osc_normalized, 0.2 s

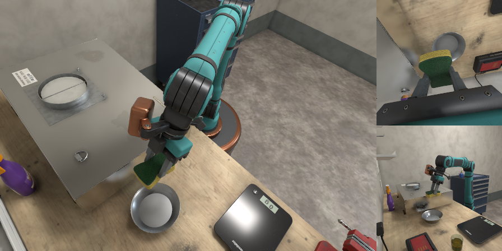R 722 -264 1086, 26 -26 -93, 71 71 0, 45. Camera 973 -239 1583, -62 9 -78, -1 99 12

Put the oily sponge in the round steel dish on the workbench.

[0.143, 0.032, -0.197, 0.000, 0.000, 0.000, 0.24]
